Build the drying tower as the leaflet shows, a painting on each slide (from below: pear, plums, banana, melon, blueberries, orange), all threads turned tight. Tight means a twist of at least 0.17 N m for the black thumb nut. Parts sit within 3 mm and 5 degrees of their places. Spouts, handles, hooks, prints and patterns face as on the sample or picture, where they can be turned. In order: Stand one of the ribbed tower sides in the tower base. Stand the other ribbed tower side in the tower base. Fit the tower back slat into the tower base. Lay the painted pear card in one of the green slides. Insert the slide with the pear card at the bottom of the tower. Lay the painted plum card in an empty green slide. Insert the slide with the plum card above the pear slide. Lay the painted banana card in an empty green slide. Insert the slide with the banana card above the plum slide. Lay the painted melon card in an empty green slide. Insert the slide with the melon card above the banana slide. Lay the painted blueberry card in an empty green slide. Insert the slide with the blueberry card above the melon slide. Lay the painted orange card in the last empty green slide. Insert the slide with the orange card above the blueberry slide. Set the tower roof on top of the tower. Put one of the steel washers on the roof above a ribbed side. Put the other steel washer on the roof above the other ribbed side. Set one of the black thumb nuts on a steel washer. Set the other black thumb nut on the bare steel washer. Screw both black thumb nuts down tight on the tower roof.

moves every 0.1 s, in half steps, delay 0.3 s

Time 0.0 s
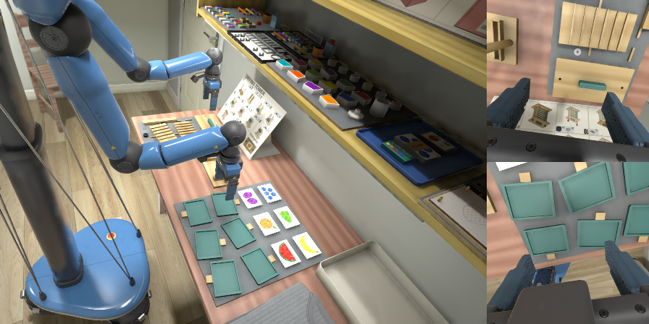C540 R515690432500600500539500408094e440655418 L491690569500600500461500592094e419643535

hold
R498492491501498494500 L494506501501500496500
R495478476506494483500 L483516502503498488500
R493464461508490473500 L468530503507498479500
R489458452509486469500 L455542506511498470470
R487454452510486467500 L447548506513496464500
R487452452508488465500 L447550506513496464500
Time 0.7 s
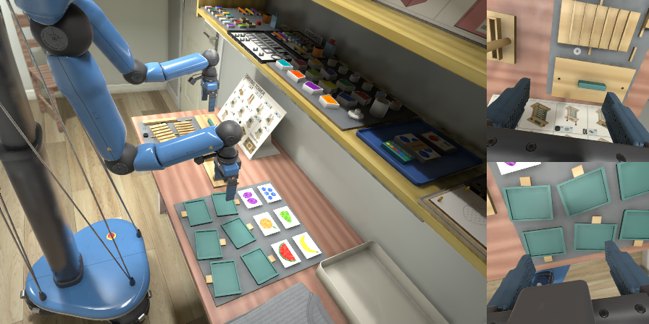C540 R515686427511599504543499410094e434657416 L487694569508600503460501592094e411648532

R489454450508486465500 L449550508513496464500
R493456451510486465500 L451550509513496464500
R495462462508490473500 L451550507511498464500
R494474474504494482500 L449548506511498464500
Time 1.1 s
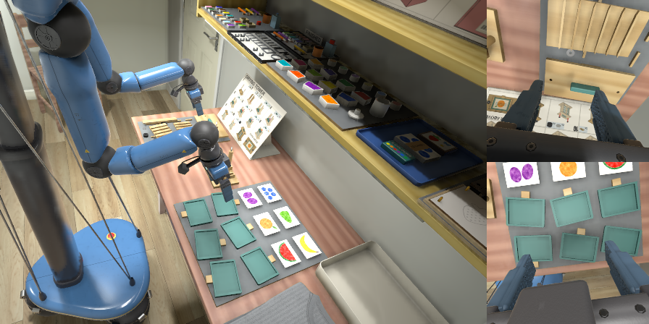C540 R512674415539591515553492415094e421659413 L474707571538591514458504591064e388657522

R497486485502496490500 L447548506513496464500
R499496496501498496500 L447546506513496464500
L457536506511496470500
L472524506507496481500
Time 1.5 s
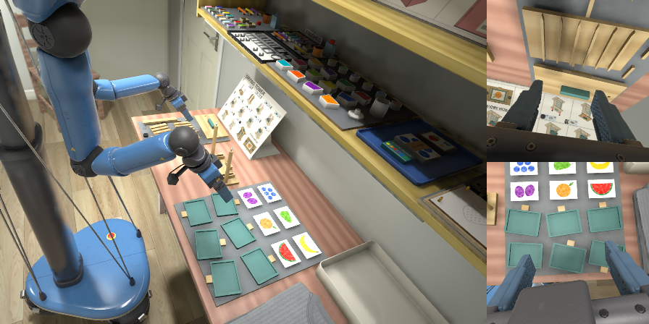C540 R511669410548585521555488418094e415659414 L464716572558579521458507590064e369659510

L487512503504498491500
L498504501
hold
L500500500
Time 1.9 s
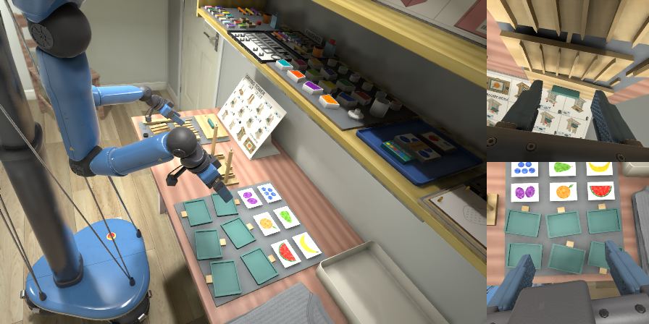C540 R511669410549585521556488418094e415659414 L457722573570566527457509590064e363658503

hold
L507516504
L519540509
L519548507
L509542504
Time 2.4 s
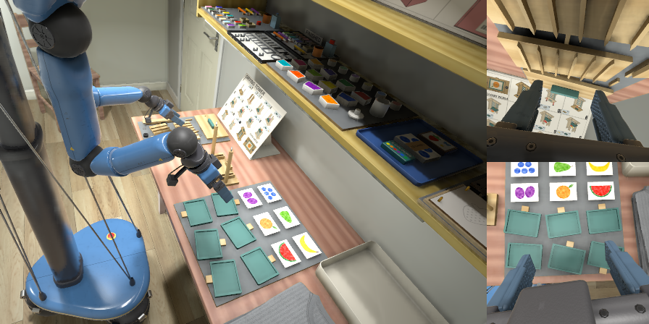C540 R511669410549585521556488418094e415659414 L458724573570567527457509590064e364658504

L501528502
hold
hold
L499498498500500502480
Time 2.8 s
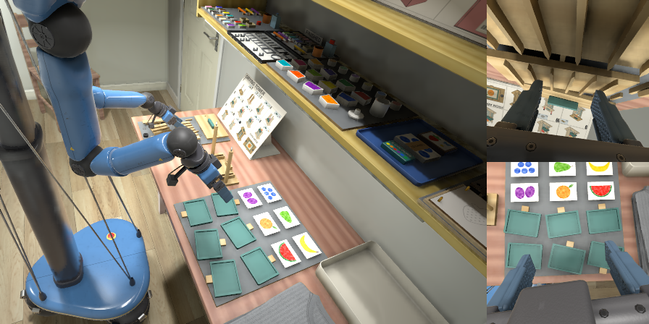C540 R511669410549585521556488418094e415659414 L461732575570567527457509590064e368659508

hold
L500500500500500500500
hold
L500500502
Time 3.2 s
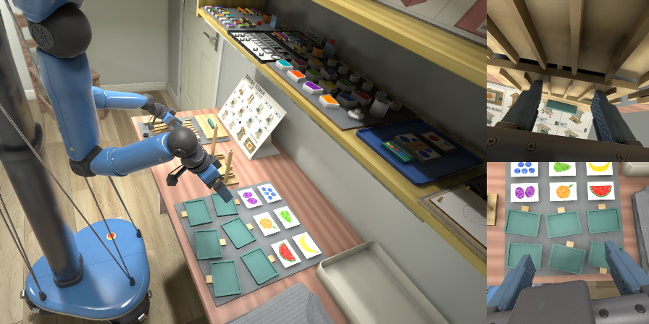C540 R511669410549585521556488418094e415659414 L460733574569567527457509590064e368659508

hold
hold
hold
L500484500
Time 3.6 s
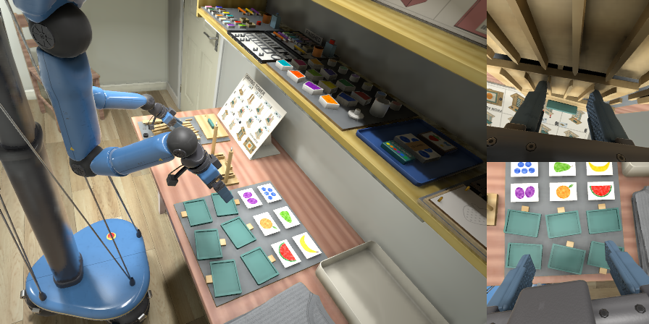C540 R511669410549585521556488418094e415659414 L460733574569567527457509590053e368659508

L501466494498500500500
L510458474487500493500
L516456448478500489500
L523456431470502487500
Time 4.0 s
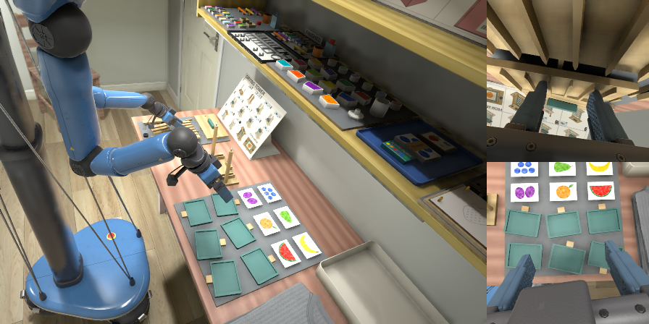C540 R511669410549585521556488418094e415659414 L461729574569567526457509590052e367659507

L524460424467502484500
L527462422465502483500
L527462420465502483500
L529460421465502483500
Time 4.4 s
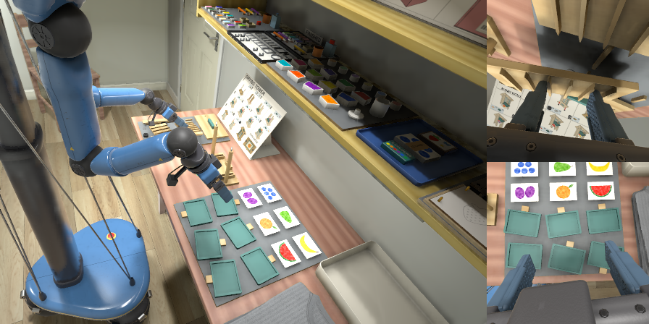C540 R511669410549585521556488418094e415659414 L465720560576564512459532586052e362658504

L529460421465502483500
L530458419465500483500
L532456417465500481500
L534458420465502481500
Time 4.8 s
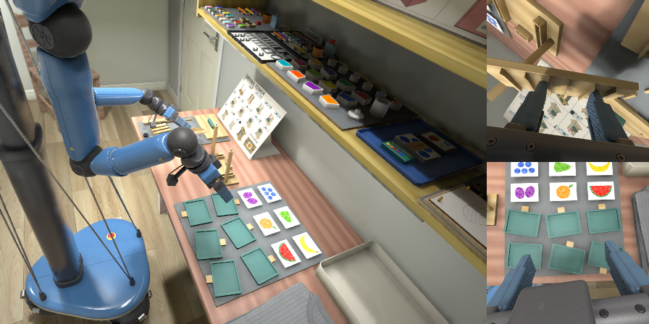C540 R511669410549585521556488418094e415659414 L472711540584555494466561572052e358657503

L535458422463502483500
L538460427463502483500
L543462430465502483500
L546466435465502483500
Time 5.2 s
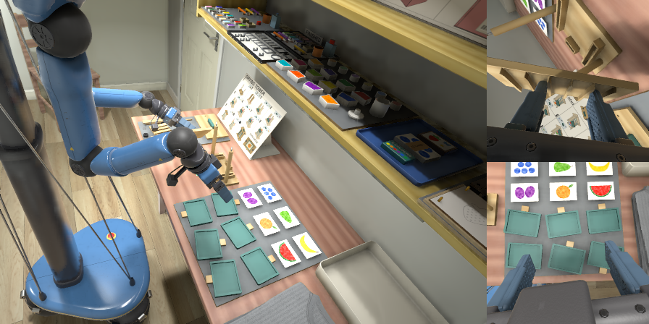C540 R511669410549585521556488418094e415659414 L480701523590540480475582552052e355657505

L549468440465502483500
L552470445467500484500
L556472448467500484500
L555474450465502483500
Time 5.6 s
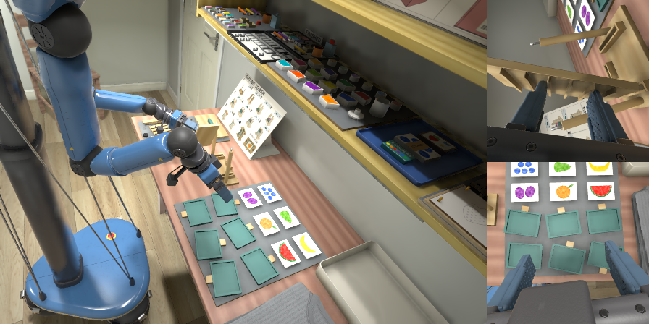C540 R511669410549585521556488418094e415659414 L489695510593524472485594532052e359658510

L552474453466502486500
L537480466476500490500
L521488480485500492500
L508494494
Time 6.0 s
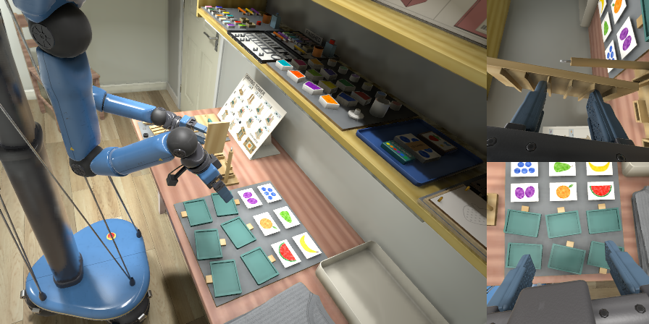C540 R511669410549585521556488418094e415659414 L502688498595504468498600505052e370659513

R498498500 L500496498498500500500
hold
hold
hold
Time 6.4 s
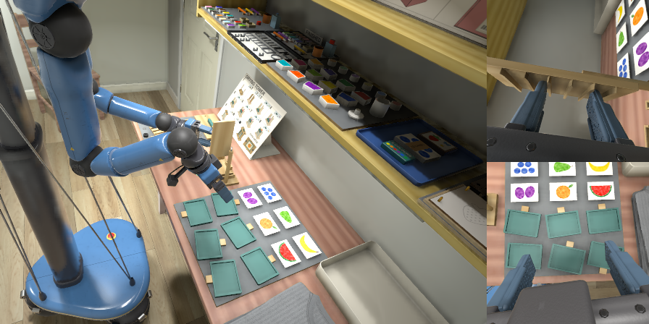C540 R511669410549585521556488418094e415659414 L504688496595500468500600500052e374659513

R500508500e500508500 L500508500e500508500
R500524500e500524500 L500522500e500524500
R500538500e498538500 L500536500e502538500
R500548500e496542501 L500548500e504542501
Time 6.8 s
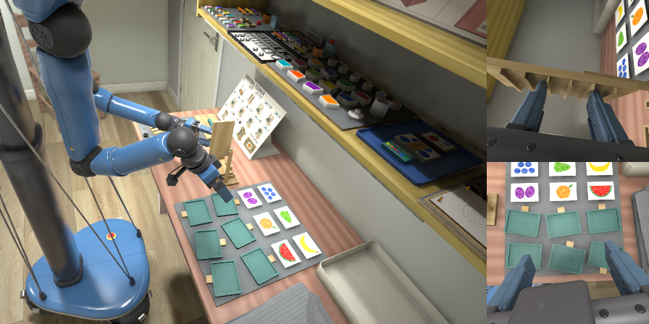C540 R511670410549585521556488418094e415660414 L504688496595500468500600500052e374660513

R500550500e494540501 L500550500e504540501
R500542500e498540501 L500542500e502540500
R498538500e498540500 L500538500e500540500
R498536500e500540500 L500536500e500540500
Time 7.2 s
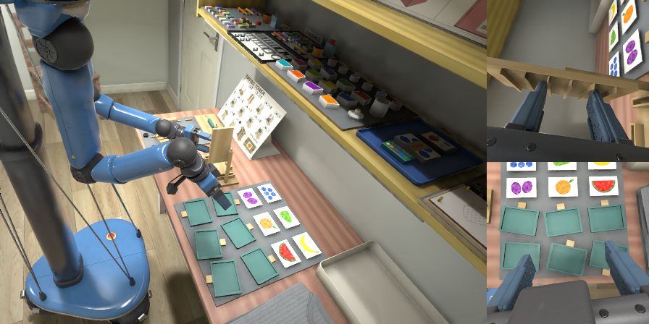C540 R511680410549585521556488418094e414668414 L504699496595500468500600500052e374668513

R500538500e500540500 L500538500e500540500
R500534500e502540499 L500534500e498540500
R500520500e507534498 L500520500e494534501
hold
